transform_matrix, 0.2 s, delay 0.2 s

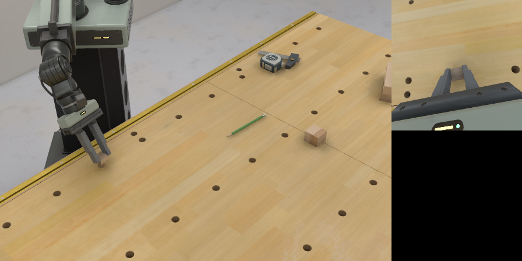R 677 180 40, 32 39 -86, 78 -63 0, 29. Camera 1838 432 1058, -78 1 -63, 2 100 -1
matrix: 0.545 0.776 0.317 0.677 0.670 -0.631 0.392 0.180 0.504 -0.002 -0.864 0.040; gripper: 0.029

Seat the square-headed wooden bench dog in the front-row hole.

matrix: 0.545 0.776 0.318 0.677 0.669 -0.631 0.392 0.180 0.505 -0.001 -0.863 0.020; gripper: 0.000
